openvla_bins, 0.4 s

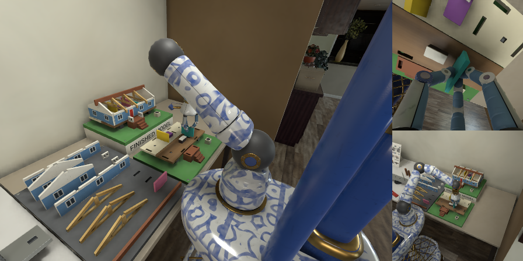R -41 -10 920, -7 86 50, 48 -41 77, 2, tips 0 -12 146, 6 5 144, -5 5 145. Base. Camera 558, 7 -86 -51

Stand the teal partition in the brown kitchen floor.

127 132 130 128 128 128 42 128 128 128 129 129 128 128 128 128 128 128 128
